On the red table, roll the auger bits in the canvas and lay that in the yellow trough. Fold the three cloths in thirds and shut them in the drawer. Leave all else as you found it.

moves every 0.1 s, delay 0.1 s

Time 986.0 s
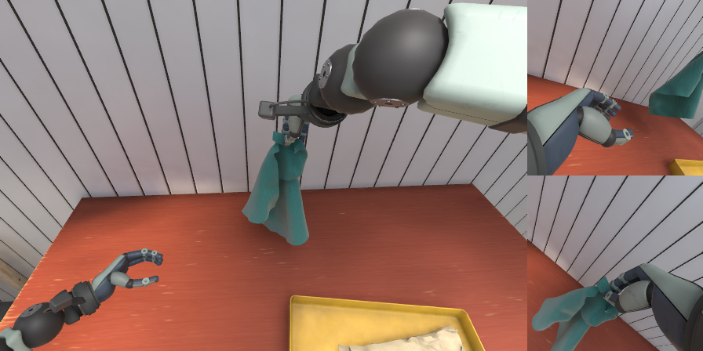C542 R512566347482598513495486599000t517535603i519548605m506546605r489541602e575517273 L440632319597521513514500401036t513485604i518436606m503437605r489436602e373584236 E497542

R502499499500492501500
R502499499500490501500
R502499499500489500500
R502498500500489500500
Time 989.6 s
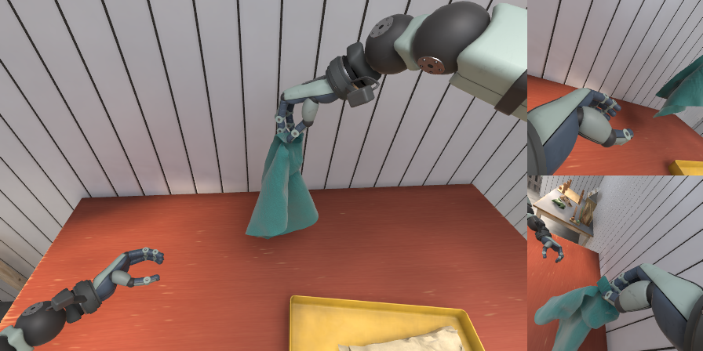C542 R512564347479598492415486551000t518535603i518548605m506545604r489541602e584528282 L442631321597520513513500401036t513485604i518436606m503437605r489436602e373584238 E497542

R501500500500495500500 L519493521500500498500
R501499499501494500500 L521492523501500498500
R502499499500494500500 L520492522501500498500
R501499498500494500500 L521491522501500498500
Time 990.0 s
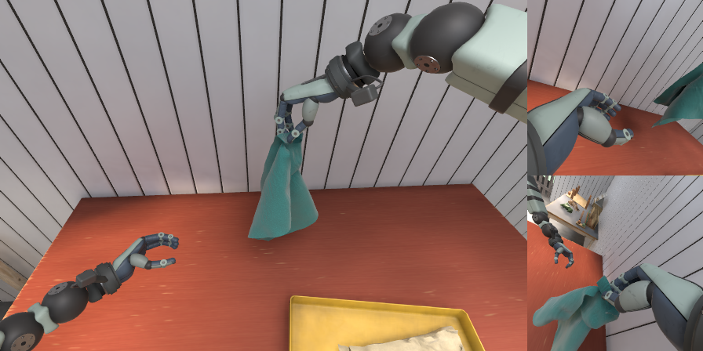C542 R512564347480598490411486544000t518535603i518548605m506545604r489541602e583528283 L449628330598517513513500401036t513485604i518436606m503437605r489436602e375586248 E497542

R501500498500494500500 L521491522500500497500
R501500498500493500500 L521491523500500497500
R501500499500494500500 L520491523500499498500
R501499499500494500500 L521491523501499498500e511506524
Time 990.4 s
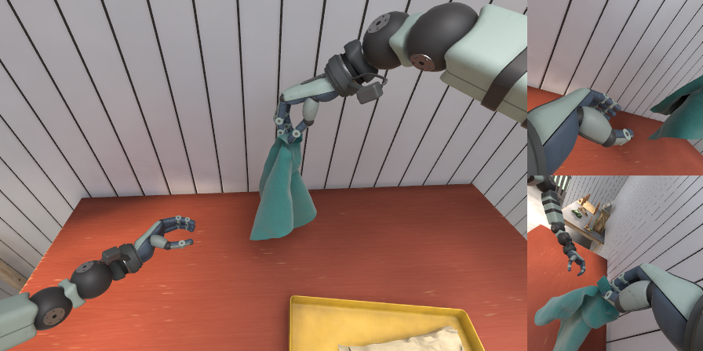C542 R512564347481598489408486536000t519535603i518548605m506545604r489541602e582529284 L457625340598513513513500401036t513485604i518436606m503437605r489436602e379587259 E497542

R501499498500494501500 L520492522500500498500
R501499498500494501500 L519493520500500498500
R501499498501495500500 L517492518500500498500
R501499499501496500500 L514494514
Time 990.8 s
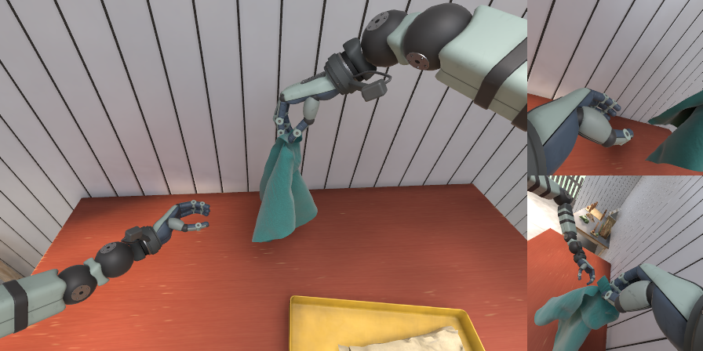C542 R512564347482598487405486528000t519535603i518548605m506545604r489541602e580529285 L465622349599510513513500401036t513485604i518436606m503437605r489436602e384589268 E497542

R501499498500497500500 L509495510501500499500
L505497504
hold
L501499499
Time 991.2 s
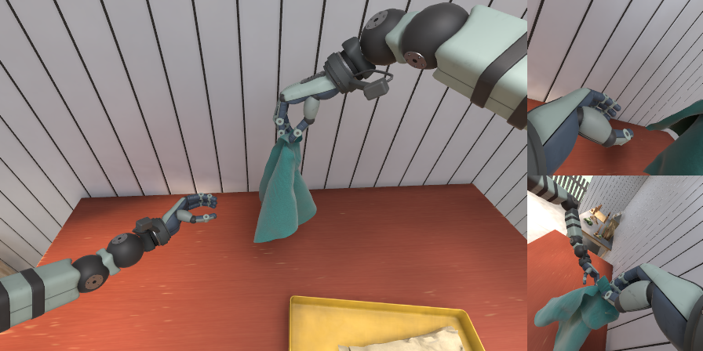C542 R512564347482598487404486526000t519535603i518548605m506545604r489541602e580529286 L467621352599509513513500401036t513485604i518436606m503437605r489436602e385589271 E497542

hold
hold
hold
hold
